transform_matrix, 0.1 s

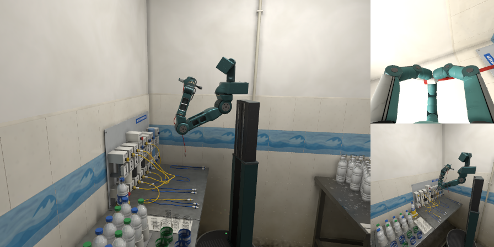R 320 -226 806, 15 -99 4, 78 9 -62, 10, tips 0 -9 134, 9 5 135, -18 10 136. Base. Camera 711 1593 849, -21 -96 -20, -98 21 1
matrix: -0.606 0.781 0.147 0.320 -0.123 0.090 -0.988 -0.226 -0.786 -0.617 0.041 0.806; gripper: 0.010; thumb: 0.000 -0.009 0.134; index: 0.009 0.005 0.135; middle: -0.018 0.010 0.136
base: 0.000 0.000 0.000

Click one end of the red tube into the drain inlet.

matrix: -0.587 0.796 0.146 0.318 -0.062 0.136 -0.989 -0.202 -0.807 -0.589 -0.030 0.787; gripper: 0.000; thumb: 0.000 0.003 0.123; index: -0.010 -0.006 0.116; middle: 0.009 -0.005 0.115
